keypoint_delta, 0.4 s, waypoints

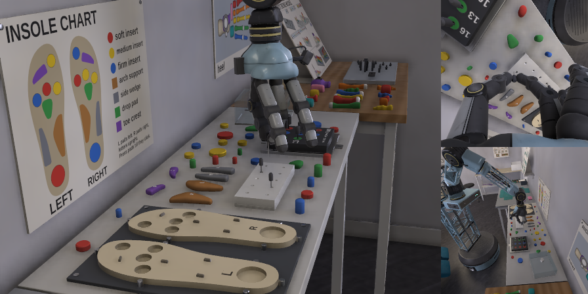R 85 323 1033, 3 100 -5, 37 -6 -93, 6, tips 0 -17 176, 30 111 167, 0 13 178, -30 111 168. Base. Camera 1210, -1 32 95, 100 3 0

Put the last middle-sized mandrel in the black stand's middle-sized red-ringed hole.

R541473588503500494498501506t500503499i500499500m500494497r500499500 B500500500
